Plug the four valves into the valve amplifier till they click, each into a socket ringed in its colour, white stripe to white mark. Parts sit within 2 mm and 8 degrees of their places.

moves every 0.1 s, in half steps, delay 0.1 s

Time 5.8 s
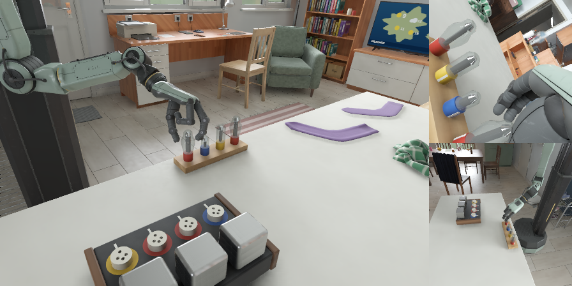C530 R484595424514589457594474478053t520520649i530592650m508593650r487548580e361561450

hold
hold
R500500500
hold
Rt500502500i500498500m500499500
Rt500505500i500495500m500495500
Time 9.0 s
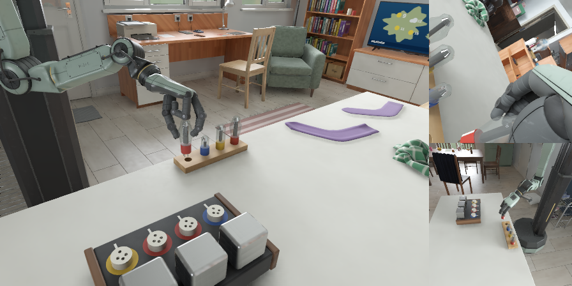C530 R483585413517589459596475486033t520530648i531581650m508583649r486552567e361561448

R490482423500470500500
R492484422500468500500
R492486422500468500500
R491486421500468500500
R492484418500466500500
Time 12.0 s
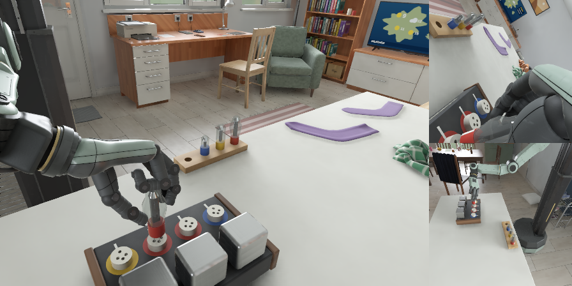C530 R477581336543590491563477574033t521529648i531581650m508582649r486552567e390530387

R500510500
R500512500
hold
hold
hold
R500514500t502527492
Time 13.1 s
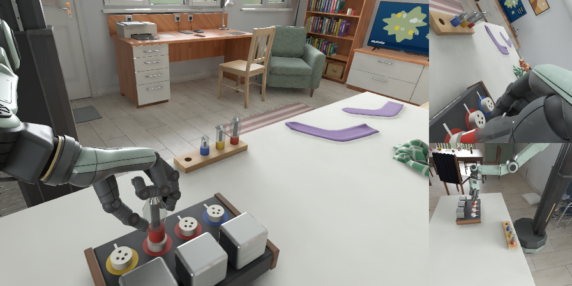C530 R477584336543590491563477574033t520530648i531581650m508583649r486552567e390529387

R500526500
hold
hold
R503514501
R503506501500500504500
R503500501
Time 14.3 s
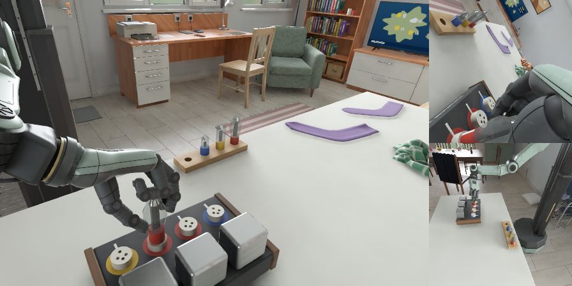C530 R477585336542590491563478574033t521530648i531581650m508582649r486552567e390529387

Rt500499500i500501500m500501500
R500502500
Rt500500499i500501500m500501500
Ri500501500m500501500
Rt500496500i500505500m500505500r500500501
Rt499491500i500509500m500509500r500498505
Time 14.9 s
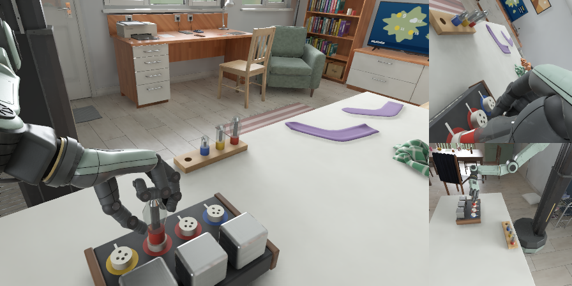C530 R477585336542590491563478574038t521527648i531584650m508585650r486552567e390529387

Rt499492500m500507500r500499506
Rt499496500r500499506
Rr501499506
R500492500r501498505
R500482500r500498504
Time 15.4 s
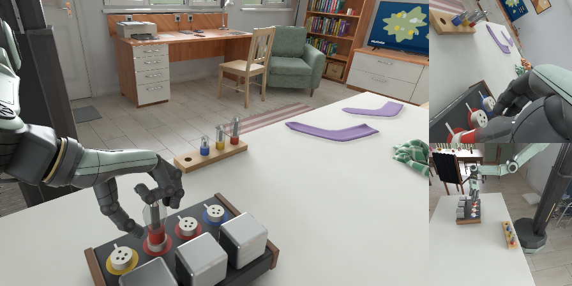C530 R477585336542590491563478574054t519519648i531592650m508593650r486550576e391529387

R500464500
R500450504
R502436517r500500501
R505432534500498500500
R508442557500494500500
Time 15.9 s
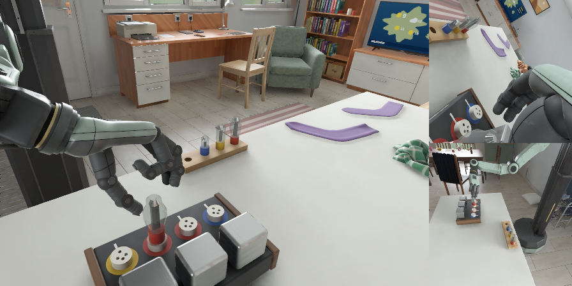C530 R477572339542590491563478574054t519519648i531592650m508593650r486548579e390531389

R511462578502488499500
R513482595504484498500
R515500603504480498500
R514514606502478499500
R513520604502478499500
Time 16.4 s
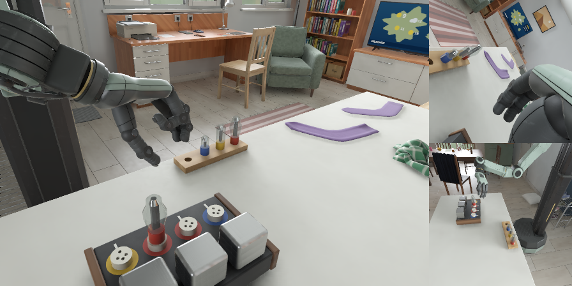C530 R480565363544590497552477582054t519519648i531592650m508593650r486548580e390539400

R515526603504478498500
R514528602504478498500
R514528602504478498500
R514528602504478498500
R513526604502478499500
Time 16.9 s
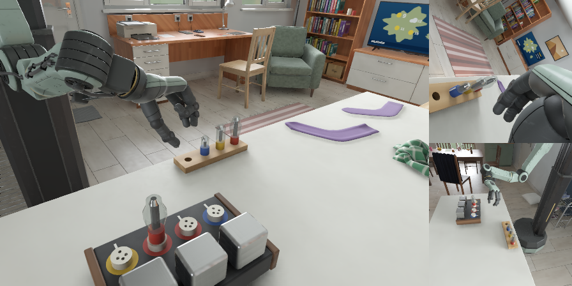C530 R484572392544589507534475591054t519519648i531592650m508593650r486548580e390546413

R512526603502478499500
R513526600504478498500
R513526595504482498500
R512522580502488499500
R507518564502494499500
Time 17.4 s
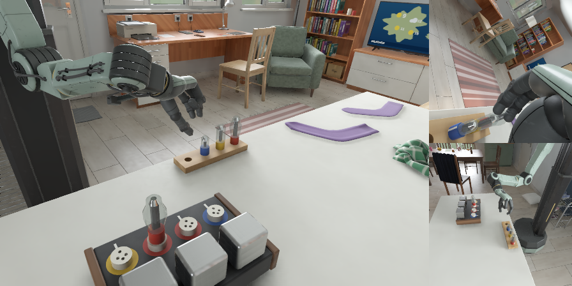C530 R488579418543589516518474595054t519519648i531592650m508593650r486548580e391549424

R505510543502496499500
R503506526
R502504512
hold
hold
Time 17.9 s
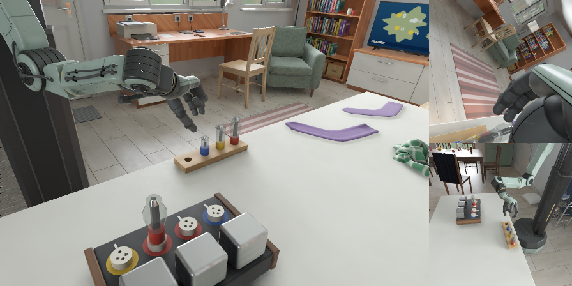C530 R489582429543589518514474595054t519519648i531592650m508593650r486548580e391551428

hold
R505506502t500503500i500497500m500497500
R512514505t500505500i500495500m500495500
R519530510i500495500
R526544511t500504500i500495500m500495500
R524552510t500503500
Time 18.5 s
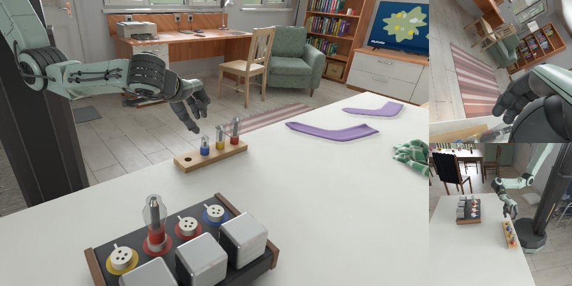C530 R492586430543589518514473595046t520523648i531588650m508588650r486548580e392550428

R517554507t500503500
R509548504t500501500i500499500
R504536503t500507499i500496499m500496499r500500498
R500524500t500501500i500501500m500499500r501500500
R500516500t500503500i500499500m500498500r500500499
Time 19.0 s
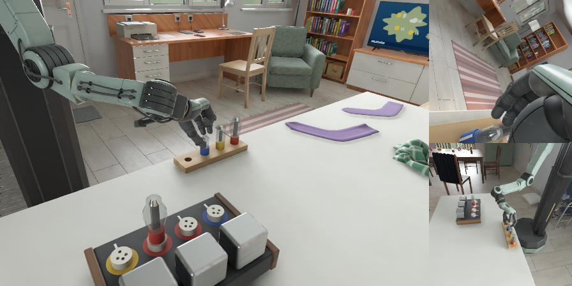C530 R496599432543588519514473595037t520527648i531583650m508584649r486548579e395549428

R500508500t500498501i500502501m500502501r500500501
hold
Ri500501500
hold
Rt500502500i500497500m500498500
Rt500506500i500495500m500495500
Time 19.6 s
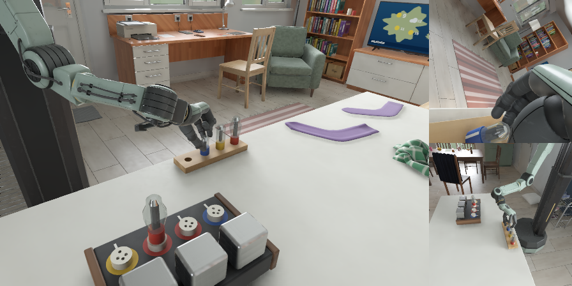C530 R496601432543588518514473595038t520527649i531584650m508585650r487548580e395549428

Ri500495500m500495500
Rt500505500i500494500m500494500
Rt500504500i500495500m500494500
Rt500504500i500495500m500494500
Rt500504500i500494500m500494500
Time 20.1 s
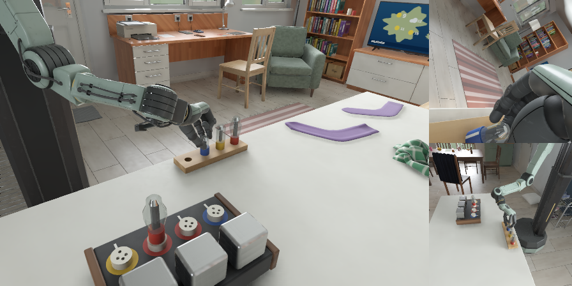C530 R496601432543588518514473595022t520535649i531576650m508576650r487548580e395549428

Rt500499500i500495500m500500499
Rt500503499i500499499m500498499
Rt501514496i499496498m499494497r500500498
Rt502524493i498492497m499489496r500500496
Rt502521494i498491497
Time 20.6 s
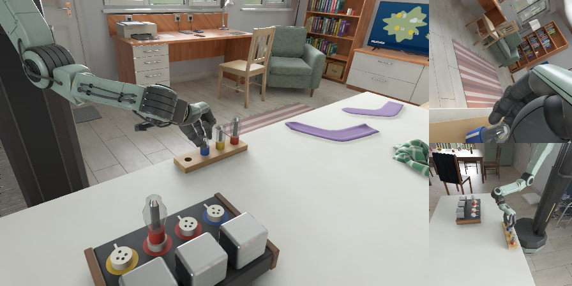C530 R496601432543588518514473595018t520536649i531573650m508574650r487548578e395549428

Ri498490497r500500496
R500494500t501519494r500500497
R500486500r500500497
R500478500r500501497
R500472500
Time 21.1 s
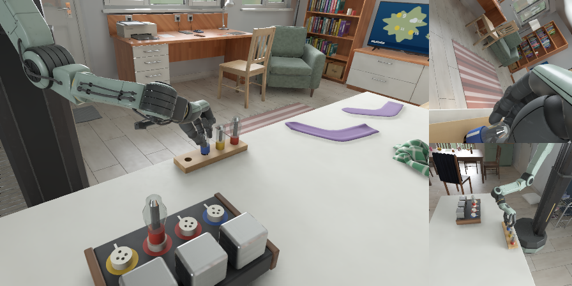C530 R496599432543588518514474595017t520537649i530573650m508573650r487548573e395549428

R500472500r500501497
R500474500
R500484500r500501497
hold
hold
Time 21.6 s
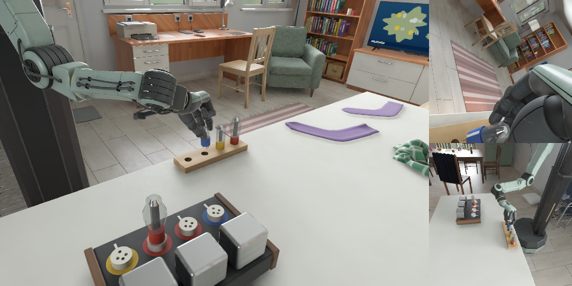C530 R496593432543588518514474595017t520537649i530573650m508573650r487550568e395549428

R500492496r500502499
R500482484500502500500
R504478461500508500500
R507478442498516501500
R508478430498524501500
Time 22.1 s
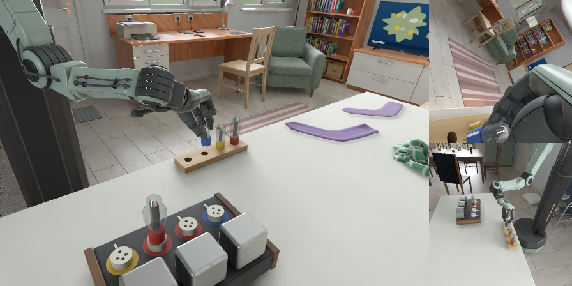C530 R497590426543589516518474595017t520537649i530573650m508573650r486552567e395548427

R507478425499532503500
R506480426499536503500t500521493
R508482427496536502500t500524492i498488496m500489496
R508484427496536502500t501526491i498487495m500488495
R509484425498536501500t502527490m500487495
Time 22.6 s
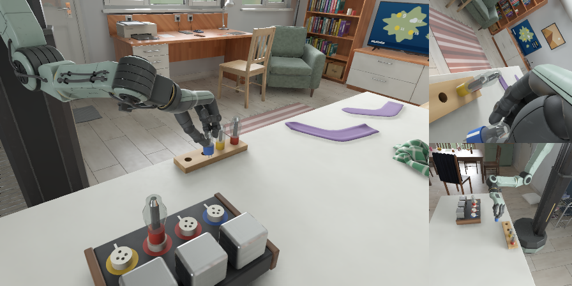C530 R499585407544590503544475586017t520537649i530573650m508573650r486552567e392548422

R509484425498536501500i498487495
R508484427498536501500
R507486425497536504500
R510486426497536504500
R511486424498536501500
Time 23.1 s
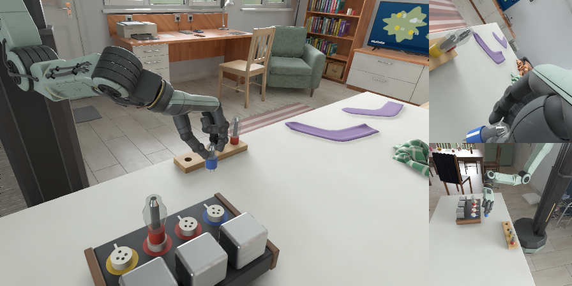C530 R501580383539591486574478564016t520537648i531572650m509573650r486552567e391548419

R509488425498536501500
R510490422499534503500
R509494420499530503500
R508502430498518501500
R505510447498508501500
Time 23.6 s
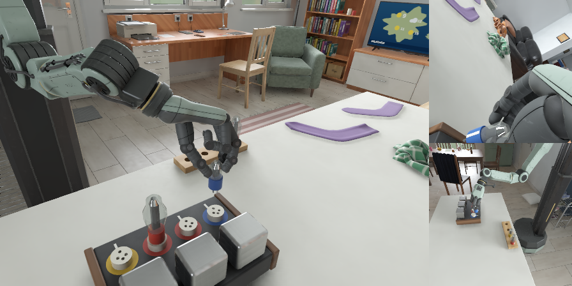C530 R503578361531592475590480539016t520538648i531572650m509573650r486552567e394544414

R503514471
R501514490
R500508500
hold
hold
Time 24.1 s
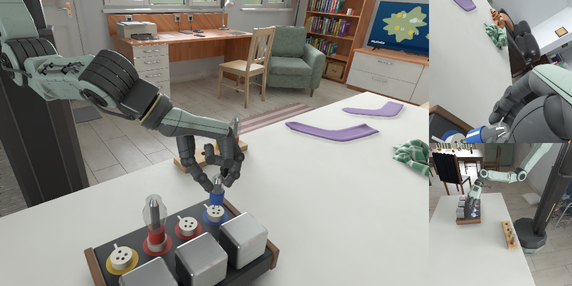C530 R504581355531592474591480537016t520538648i531572650m509573650r486552567e396542410

R500502500
hold
hold
R498506501499502498500
R496512502498504496500
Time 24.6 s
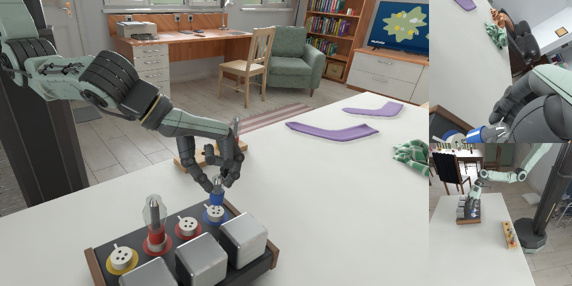C530 R504581355531592474591480537016t520538648i531572650m509573650r486552567e396542410

R498514501
R500510500
R500508500
R500510500
R500512500
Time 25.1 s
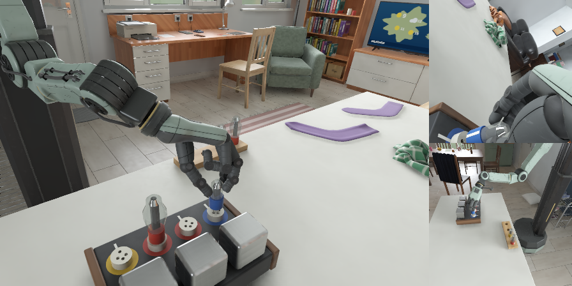C530 R504585356531591473591479536016t520538648i531572650m509573650r486552567e395543412

R500512500
R500510500
hold
R500508500
hold
hold
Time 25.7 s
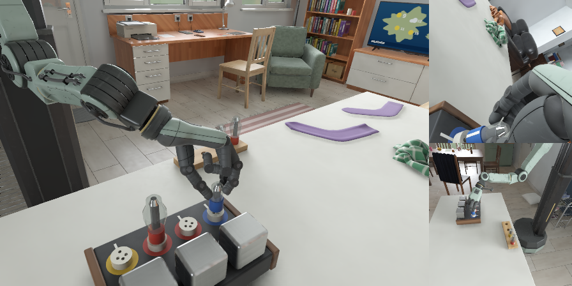C530 R504586355532591473591479536016t520538648i531572650m509573650r486552567e395543412

R500514500
R500522500
R500526500
R498528501
R498532501
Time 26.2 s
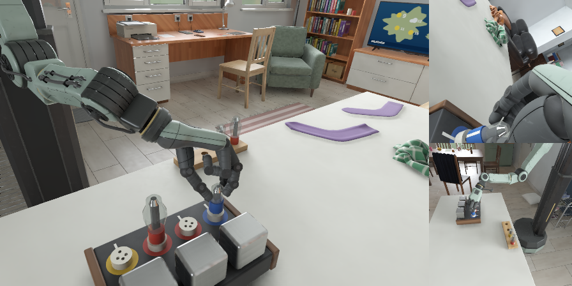C530 R504587355532591472591479536016t519538648i531572649m509574650r486552567e395543412

R500534500
R500532500
hold
hold
R502516499
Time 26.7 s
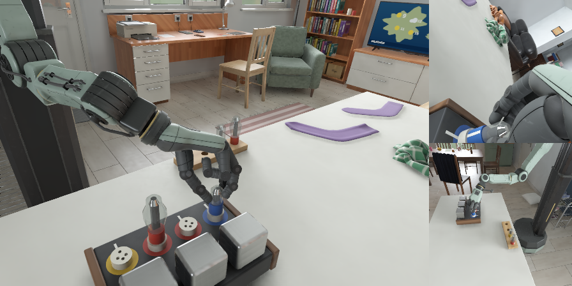C530 R504588355533590472591478536016t519538648i530572649m509574650r486552567e394543412

R500508500
R500500500501500502500
R500494500
hold
hold
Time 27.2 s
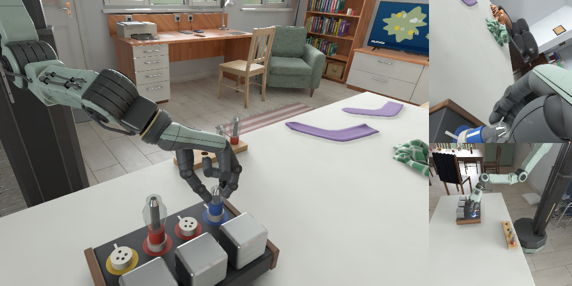C530 R504588355531591473591479535016t519538648i531572649m509573650r486552567e394544412

R500496500t502521493i499490497m499490495
R500498500t501507498i499497499m500496498
R500500500t500499500i499500500m500501500
R500502500i499501500
Ri500501500m500501500
Rt500500499m500501500
Rt500498500i500503500m500503500
Rt500494500i500507500m500508500r500498504
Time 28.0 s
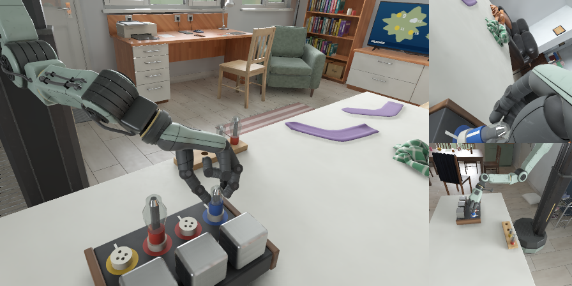C530 R504588355532591473591479535021t520535648i531575650m509576650r486552567e394543412

Rt500491501i500510500m500509500r500498506
Rt500494500i500507500r500499506
Rt500498500r500499507
R500498500m500500499r500499506
R500492500t500497500i500503500m500503499r500498505
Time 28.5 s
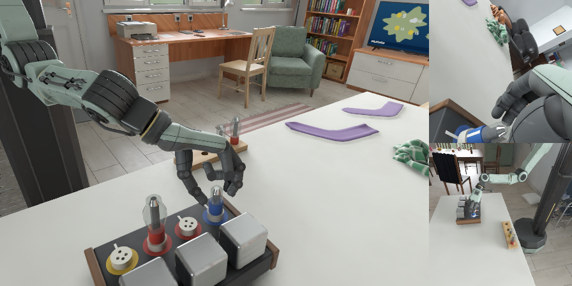C530 R504588355532591473591479535038t519527648i531585650m509585650r487550576e394543412

R501482502t500493500i500507500m500507500
R501470511t500493500i500507500m500507500
R503462523500502500500t500495500
R507464551502506499500
R512472580502512499500
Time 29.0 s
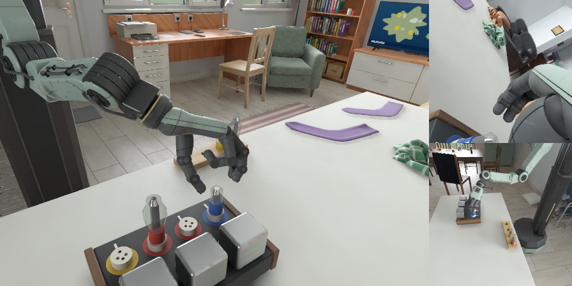C530 R505581359532591472592479534053t519520648i531592650m509592650r487548580e394544413

R515482599501522497500
R519488606502530495500
R519496606502534495500
R517500602502534495500
R516504601502532495500
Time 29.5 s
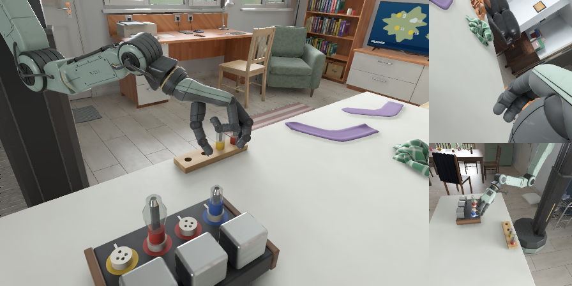C530 R509577386527590467596475510054t519520648i531592650m509592650r487548580e389552431

R517504598501530493500
R517504598501530493500
R517504598500532496500
R516508601500532496500
R519506603499532494500
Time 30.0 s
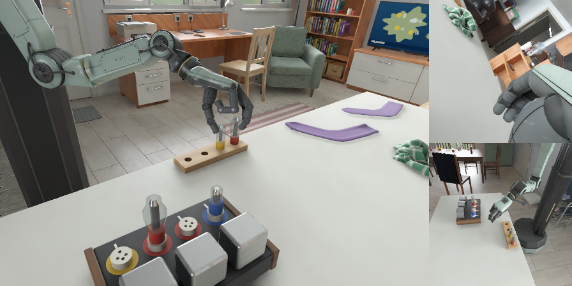C530 R513578414521589460593470480054t519520648i531592650m509592650r487548580e388554445

R519506606499534494500
R519504606500534496500
R519504606500532496500
R518504604497530495500
R515504592498524496500
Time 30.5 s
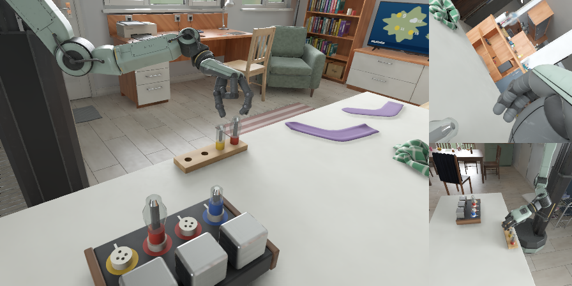C530 R518580443512588454581464453054t519520648i531592650m509592650r487548580e399549460

R513502575499514498500
R509500554500506500500
R505500534
R502502517503500501500
R499500507
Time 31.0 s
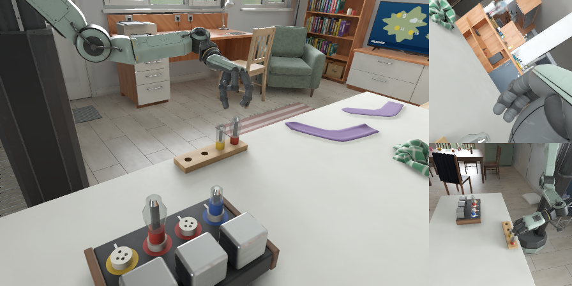C530 R520580459509587452575462446054t519520648i531592650m509592650r487548580e408541471

hold
R500500500
hold
R502504495
R502514487
R502532478
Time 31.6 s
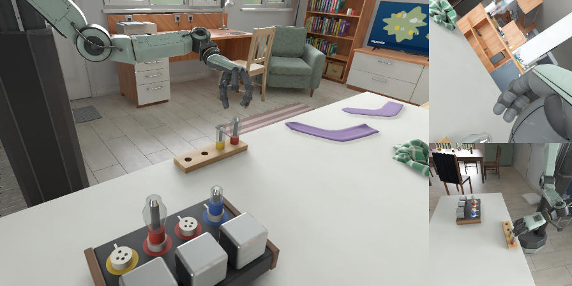C530 R521581459509588453575463445054t519520648i531592650m509592650r487548580e409541471

R504552470
R504560470
R503558480
R500546491
R501530497
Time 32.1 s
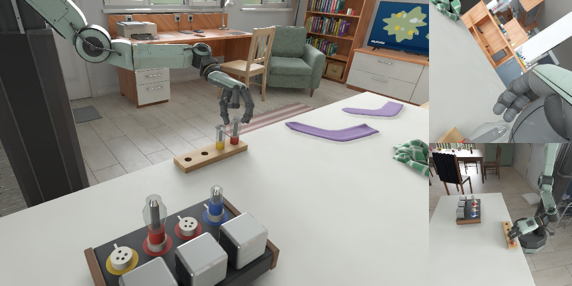C530 R522594452508588453575463445054t519520648i531592650m509592650r487548580e410541468

R500516500
hold
hold
hold
Rt500505500i500497500m500497500
Rt500506500i500495500m500495500
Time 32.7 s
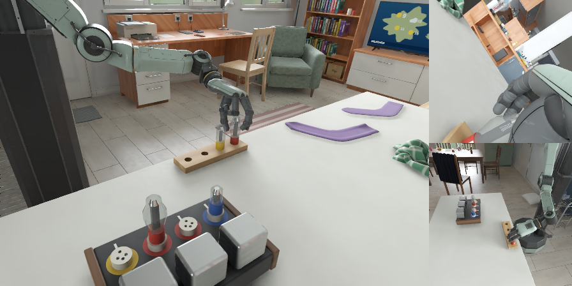C530 R522598452509588453575463445054t519520648i531592650m509592650r487548580e410540468

hold
Rt500504500i500495500m500495500
Rt500503500i500496500m500495500
Rt500503500i500496500m500495500
Rt500499500i500496500m500501500
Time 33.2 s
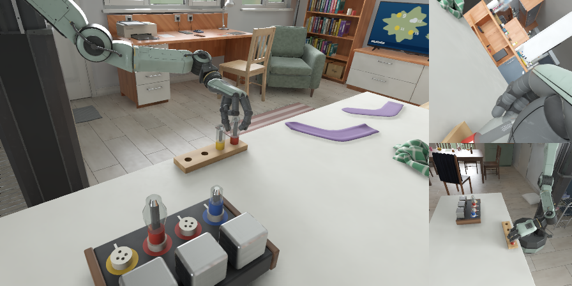C530 R522598452509588453575463445040t519526649i531585650m509586650r487548580e410540468

Ri500496500
Ri500495500
Rt500505500i500499500m499497500
Rt501512498i499496499m499494499r500501497
Rt501514497m500493498r500500496
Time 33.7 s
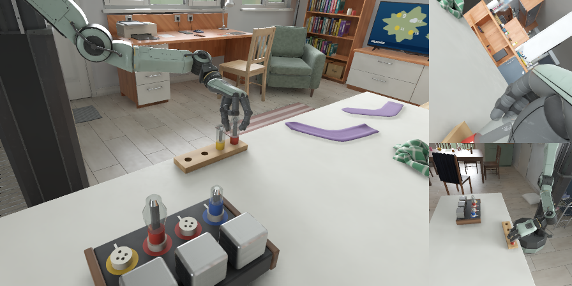C530 R522598452509588453575463445038t519526649i531581650m508586650r487548580e410540468

R499496498t501514497i499493498m500493498
R500490500t501516496i499491497m500492497r500500497
R500482500t501518496m500491497r500500497
R500474500t501519496i499490498m500490498r500500497
R500472500r500501497
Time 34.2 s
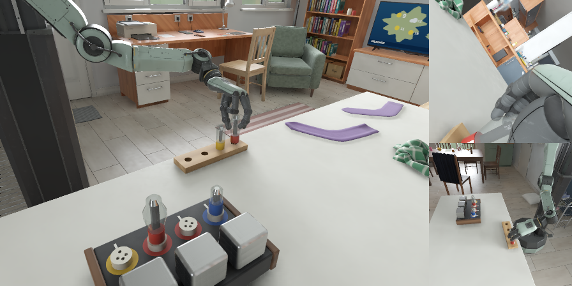C530 R522596452509588453575463445035t520528648i530580649m508584649r487548574e410541468

R500472500i499491498r500501497
R500478500
Rt501520495m499491497r500501497
hold
hold
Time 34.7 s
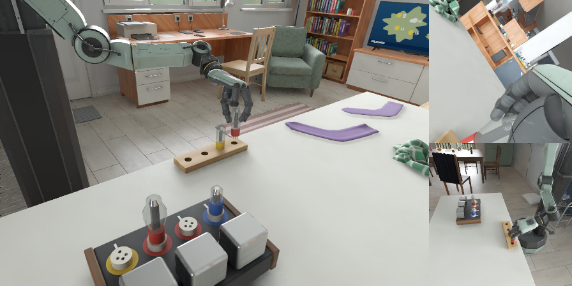C530 R522591452509588453575463445034t520528649i531580650m508583650r487550570e409541468

R500498500r500502499
hold
hold
R499498498
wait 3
R500486500
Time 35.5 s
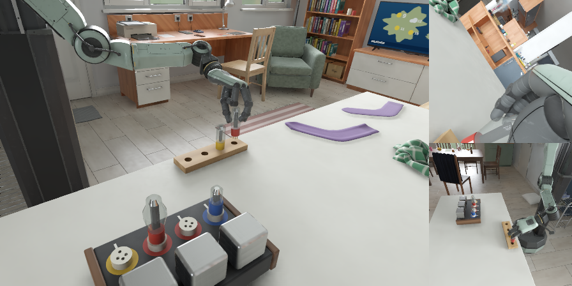C530 R522590452509588453575463445034t519528649i530580650m508583650r487552567e409541468

R499472498
R497456490
R493446479
R486446453500496500500
R478454430500492500500t501523494i499490497m500490496
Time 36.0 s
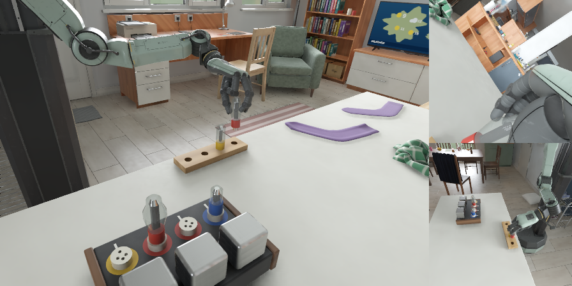C530 R521580449509588453575463446034t519528649i530580650m508583650r487552567e407543466

R473466412499486503500t501525493i499489497m500489496
R471476404499482503500t501528492i499488497m500488496
R471486400500480500500
R470492398500480500500
R468496399501480502500t502528492
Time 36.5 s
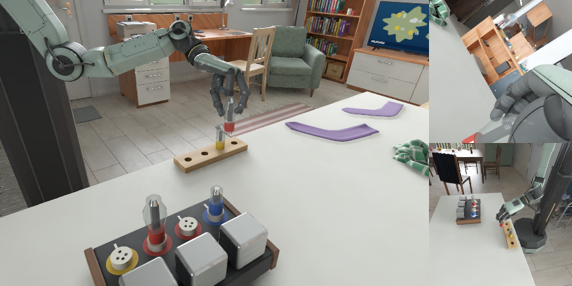C530 R513573423515588455584464458034t519528648i531579650m508583649r487552568e395551454

R469498401501478502500
R468498399500478500500
R468498399500480500500
R471498400498480501500
R471498400499478503500
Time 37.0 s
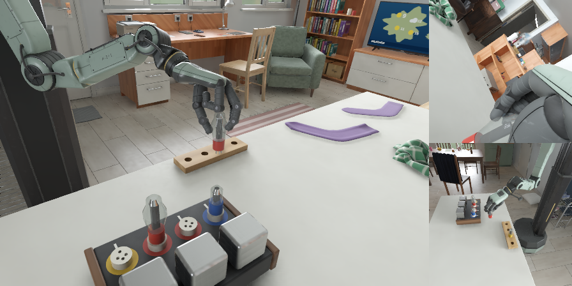C530 R505572396523589460591466476034t519528648i531579650m508583650r487552568e384556443

R468500399501478502500
R470498398500478500500
R471500400499480503500
R469502401499480503500
R470506403501482502500
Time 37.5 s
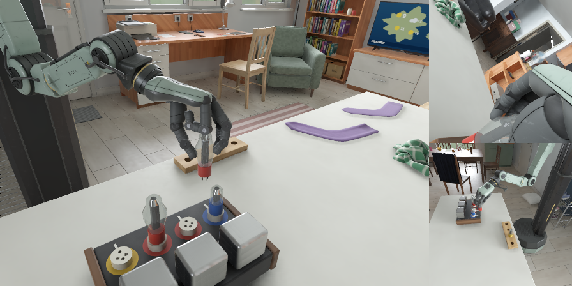C530 R497572368529589465595468496034t519528648i531579650m508583650r487552568e382555431

R472510406500486500500
R478514421500492500500
R483518443
R491518471
R498514492t503525493i498489497m500489496
